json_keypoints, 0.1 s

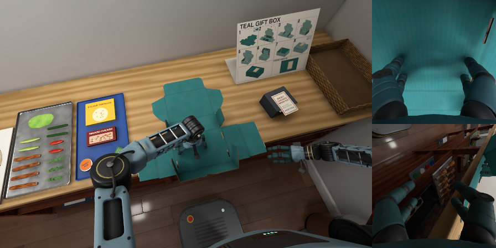R 341 -344 819, 27 74 -61, 21 57 79, 68, tips 18 -42 131, 19 42 131, -19 42 131, -19 -42 131. L 463 33 875, 0 0 -100, 1 100 0, 108, tips 19 62 131, 19 -62 131, -19 -62 131, -19 62 131. Base. Camera 215 104 1681, 41 -8 -91, -23 -97 -2
{"right": {"points": [308.0, -433.0, 891.9, 331.6, -369.1, 783.8, 350.4, -318.8, 853.2], "thumb": [18.3, -42.1, 131.4], "index": [18.6, 41.8, 131.3], "middle": [-18.6, 41.9, 131.4], "ring": [-18.6, -41.9, 131.2]}, "left": {"points": [462.4, 33.4, 994.8, 463.6, 97.4, 874.8, 461.8, -30.7, 874.9], "thumb": [18.9, 62.2, 131.0], "index": [18.6, -62.0, 131.2], "middle": [-18.6, -62.4, 130.7], "ring": [-18.6, 62.2, 131.2]}, "base": [0.0, 0.0, 0.000]}

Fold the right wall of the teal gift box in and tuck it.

{"right": {"points": [309.7, -430.8, 884.6, 333.4, -367.4, 776.2, 352.4, -317.0, 845.2], "thumb": [18.3, -42.2, 131.4], "index": [18.6, 42.0, 131.6], "middle": [-18.6, 42.2, 131.4], "ring": [-18.6, -41.8, 131.4]}, "left": {"points": [462.3, 33.9, 987.4, 463.0, 97.0, 867.4, 461.5, -29.0, 867.3], "thumb": [19.3, 61.0, 131.1], "index": [18.6, -61.9, 131.5], "middle": [-18.6, -61.5, 131.7], "ring": [-18.6, 62.7, 130.6]}}
